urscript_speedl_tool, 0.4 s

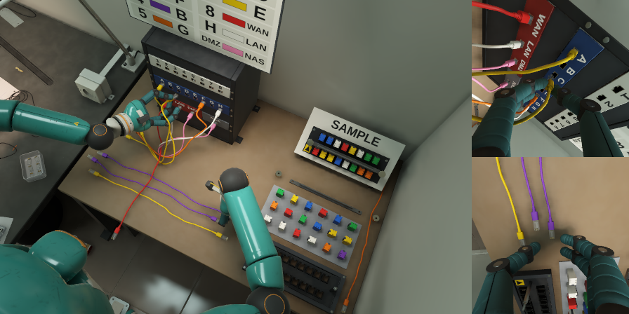R 23 1109 350, -1 100 -1, 49 1 87, 31, tips 0 -24 146, 12 24 147, -12 23 147. L -163 964 644, 70 25 67, -25 -79 56, 12, tips 0 7 145, 12 -11 143, -12 -33 147. Base. Camera 1171, 3 90 43, 100 -3 0

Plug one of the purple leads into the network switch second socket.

speedl(in_tool([0.000, 0.000, 0.000, 0.00, 0.00, 0.00]), a=5) # right
rq_move(193) # right
set_thumb([0.000, 0.000, 0.000]) # right
set_index([0.000, 0.000, 0.000]) # right
set_middle([0.000, 0.000, 0.000]) # right
speedl(in_tool([0.000, 0.000, 0.002, 0.00, 0.00, 0.00]), a=5) # left
rq_move(255) # left
set_thumb([0.000, 0.000, 0.000]) # left
set_index([0.000, 0.000, 0.000]) # left
set_middle([0.000, 0.000, 0.000]) # left
set_base([0.000, 0.000, 0.000])
